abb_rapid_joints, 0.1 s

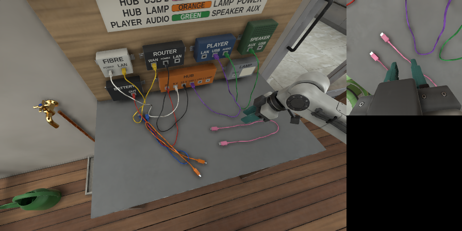R joints 92 64 -102 118 70 -73 -23, 745 -201 103, 24 28 -93, 76 -65 0, 33. Torso joints 494. Base. Head -14 57. Camera 510 178 601, 53 -13 -84, -24 -97 0
MoveAbsJ [92.2,63.8,-101.7,117.8,69.7,-72.5,-22.7], vmax, fine, tool0;
g_MoveTo 32.7;
Set_torso [493.5];
Set_base [0.0,0.0,0.0];
Set_head [-14.0,57.0];

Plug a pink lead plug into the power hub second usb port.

MoveAbsJ [89.5,63.8,-100.4,116.2,77.1,-71.5,-35.5], vmax, fine, tool0;
